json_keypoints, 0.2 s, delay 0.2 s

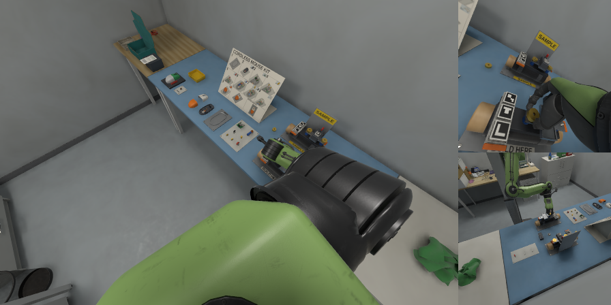R 251 -429 132, -1 -3 -100, -12 -99 3, 2, tips 1 34 124, 29 58 125, 7 45 68, -10 42 61. Base. Camera 105 -35 809, 40 -26 -88, -54 -84 0
{"arm": {"points": [251.2, -426.0, 251.8, 251.9, -417.9, 131.6, 249.3, -440.1, 132.2], "thumb": [0.9, 34.0, 124.3], "index": [29.2, 57.8, 124.9], "middle": [6.9, 44.9, 68.4], "ring": [-10.1, 41.5, 61.2]}, "base": [0.0, 0.0, 0.000]}

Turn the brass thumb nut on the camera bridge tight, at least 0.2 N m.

{"arm": {"points": [251.3, -426.3, 251.8, 251.8, -419.3, 131.6, 249.5, -439.1, 132.1], "thumb": [17.0, 45.7, 121.3], "index": [22.2, 45.8, 119.9], "middle": [6.9, 44.9, 68.7], "ring": [-10.1, 41.5, 61.3]}}
